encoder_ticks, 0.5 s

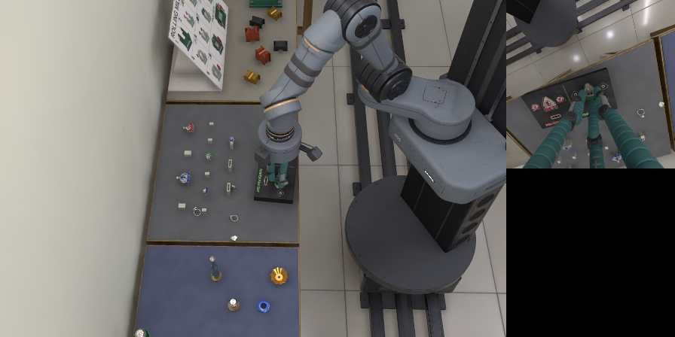R joints 48 -52 19 125 -11 41 4, 458 -96 41, 1 0 -100, 18 98 0, 19. Torso joints 624. Base. Camera 861 611 1345, -23 -49 -84, -88 47 -3
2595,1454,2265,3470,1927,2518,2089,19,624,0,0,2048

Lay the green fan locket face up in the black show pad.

2594,1456,2284,3474,1934,2496,2102,14,624,0,0,2048
